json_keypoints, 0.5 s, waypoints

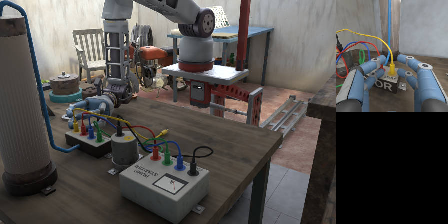R 963 39 64, 95 33 -1, 33 -95 2, 24, tips 18 -20 146, 18 20 147, -18 20 146, -18 -26 148. Camera 1406 702 395, -73 -57 -38, -61 80 -1
{"arm": {"points": [849.4, -0.6, 65.6, 955.7, 59.2, 63.8, 970.0, 17.8, 64.7], "thumb": [18.2, -19.8, 146.3], "index": [18.4, 20.0, 146.9], "middle": [-18.4, 20.1, 146.3], "ring": [-18.4, -26.1, 147.5]}}

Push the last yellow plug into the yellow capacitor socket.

{"arm": {"points": [816.9, -16.4, 149.3, 920.9, 45.0, 132.2, 935.7, 3.8, 130.3], "thumb": [18.1, -20.3, 146.5], "index": [18.4, 19.5, 146.8], "middle": [-18.4, 20.1, 146.6], "ring": [-18.4, -21.0, 146.6]}}
